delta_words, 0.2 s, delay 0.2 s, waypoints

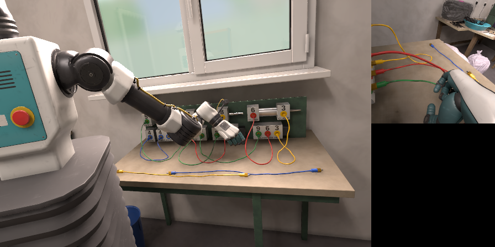R 198 426 952, 40 89 22, 44 2 -90, 14, tips 17 26 106, 17 68 108, 6 44 74, -10 40 66, -21 39 59. Base. Camera 478, -4 29 96, 99 14 0

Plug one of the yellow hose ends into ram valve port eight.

R left 4 up 4 tipaway 0 open 1t499500500i500500500m500500500r500500498l500500499 B542593403
